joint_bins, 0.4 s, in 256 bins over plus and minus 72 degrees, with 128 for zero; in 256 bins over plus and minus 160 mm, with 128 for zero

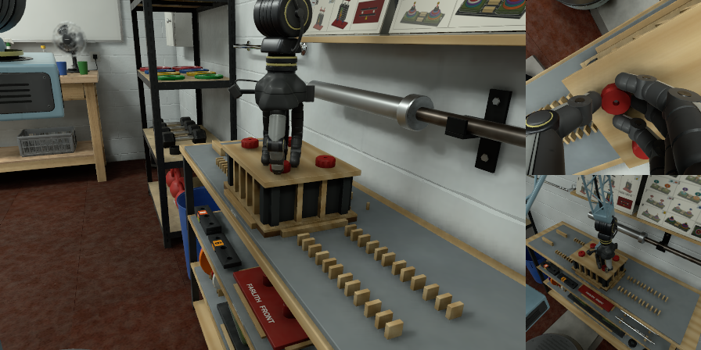R joints 25 33 13 127 -23 21 -45, 567 -142 158, 0 0 -100, 61 79 0, 35, tips 0 -27 175, 30 11 173, 0 32 178, -30 10 173. Torso joints 584. Camera 181 -800 389, 44 83 -33, 89 -46 1

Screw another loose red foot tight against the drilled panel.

111 128 108 127 160 127 187 34 128 128 128 128 128 128 128 128 128 128 128 128 128
